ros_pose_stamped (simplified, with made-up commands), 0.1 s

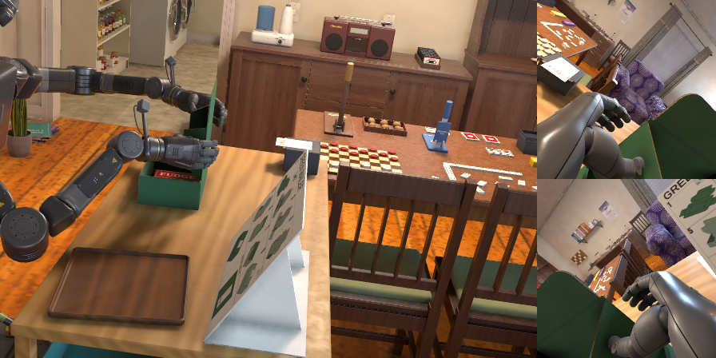R 633 18 190, 33 93 -17, 94 -33 1, 54, tips 15 12 125, 21 81 125, 4 80 125, -13 80 122, -28 83 109. L 631 255 191, 36 -92 -17, -93 -37 -1, 53, tips 15 -12 124, 21 -80 125, 4 -80 125, -12 -81 121, -27 -83 109. Base. Camera 772 -1620 779, 2 93 -38, 99 2 12
right_pose: {position: {x: 0.6334, y: 0.0184, z: 0.1897}, orientation: {x: -0.623, y: -0.444, z: -0.528, w: 0.369}}
right_gripper: {position: 0.0536}
right_thumb: {thumb_x: 0.0148, thumb_y: 0.0119, thumb_z: 0.1245}
right_index: {index_x: 0.0210, index_y: 0.0808, index_z: 0.1252}
right_middle: {middle_x: 0.0039, middle_y: 0.0802, middle_z: 0.1254}
right_ring: {ring_x: -0.0125, ring_y: 0.0803, ring_z: 0.1218}
right_little: {little_x: -0.0277, little_y: 0.0830, little_z: 0.1094}
left_pose: {position: {x: 0.6307, y: 0.2550, z: 0.1914}, orientation: {x: 0.632, y: -0.432, z: 0.533, w: 0.360}}
left_gripper: {position: 0.0532}
left_thumb: {thumb_x: 0.0149, thumb_y: -0.0119, thumb_z: 0.1242}
left_index: {index_x: 0.0210, index_y: -0.0801, index_z: 0.1255}
left_middle: {middle_x: 0.0038, middle_y: -0.0801, middle_z: 0.1255}
left_ring: {ring_x: -0.0123, ring_y: -0.0806, ring_z: 0.1214}
left_little: {little_x: -0.0274, little_y: -0.0828, little_z: 0.1095}
base: {forward: 0.0000, left: 0.0000, turn_left: 0.000}

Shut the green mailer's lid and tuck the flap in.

right_pose: {position: {x: 0.6442, y: 0.0282, z: 0.1893}, orientation: {x: -0.601, y: -0.474, z: -0.509, w: 0.394}}
right_gripper: {position: 0.0553}
right_thumb: {thumb_x: 0.0149, thumb_y: 0.0108, thumb_z: 0.1246}
right_index: {index_x: 0.0210, index_y: 0.0806, index_z: 0.1252}
right_middle: {middle_x: 0.0040, middle_y: 0.0808, middle_z: 0.1253}
right_ring: {ring_x: -0.0125, ring_y: 0.0805, ring_z: 0.1218}
right_little: {little_x: -0.0278, little_y: 0.0830, little_z: 0.1094}
left_pose: {position: {x: 0.6409, y: 0.2440, z: 0.1908}, orientation: {x: 0.609, y: -0.464, z: 0.517, w: 0.383}}
left_gripper: {position: 0.0546}
left_thumb: {thumb_x: 0.0155, thumb_y: -0.0101, thumb_z: 0.1243}
left_index: {index_x: 0.0211, index_y: -0.0799, index_z: 0.1259}
left_ring: {ring_x: -0.0123, ring_y: -0.0808, ring_z: 0.1214}
left_little: {little_x: -0.0277, little_y: -0.0834, little_z: 0.1096}
